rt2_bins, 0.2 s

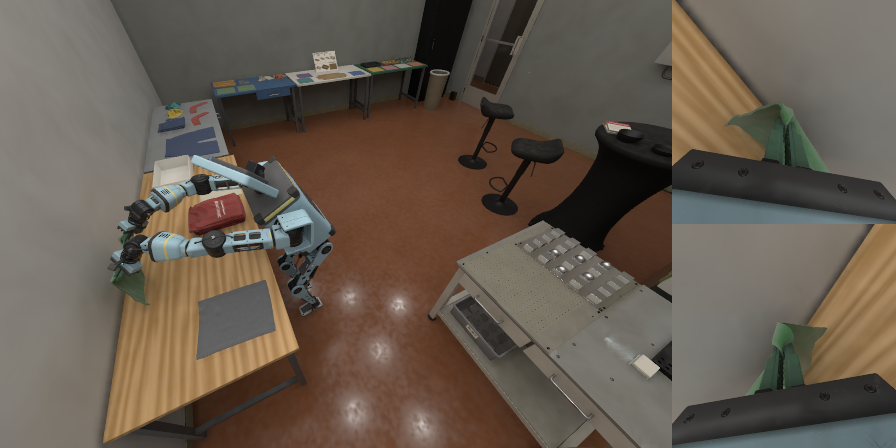R 810 -192 258, 71 -5 -70, -55 -66 -52, 5. L 824 60 261, 72 -3 -69, 42 -78 47, 5. Base. Camera 237 1018 1187, -33 -61 -72, -88 47 0

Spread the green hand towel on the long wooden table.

0 131 128 123 128 125 128 255 131 128 124 127 126 128 255 128 128 128
